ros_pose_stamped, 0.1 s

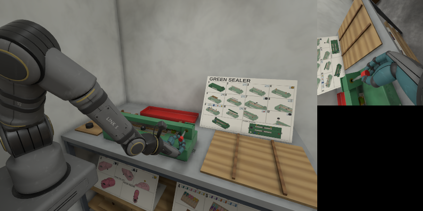R 380 -327 101, 100 -3 -2, -3 -61 -79, 9, tips 13 29 104, 20 52 105, 4 49 105. Base. Camera -125 -499 437, 84 43 -34, 44 -90 -3
pose: {position: {x: 0.3801, y: -0.3268, z: 0.1013}, orientation: {x: -0.635, y: 0.323, z: -0.636, w: 0.297}}
gripper: {position: 0.0091}
thumb: {thumb_x: 0.0130, thumb_y: 0.0285, thumb_z: 0.1042}
index: {index_x: 0.0201, index_y: 0.0516, index_z: 0.1053}
middle: {middle_x: 0.0044, middle_y: 0.0488, middle_z: 0.1047}
base: {forward: 0.0000, left: 0.0000, turn_left: 0.000}

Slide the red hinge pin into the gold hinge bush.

pose: {position: {x: 0.3844, y: -0.3273, z: 0.0975}, orientation: {x: -0.636, y: 0.320, z: -0.637, w: 0.295}}
gripper: {position: 0.0000}
thumb: {thumb_x: 0.0155, thumb_y: 0.0455, thumb_z: 0.0980}
index: {index_x: 0.0177, index_y: 0.0387, index_z: 0.1004}
middle: {middle_x: 0.0045, middle_y: 0.0444, middle_z: 0.1028}
base: {forward: -0.0001, left: 0.0000, turn_left: 0.000}
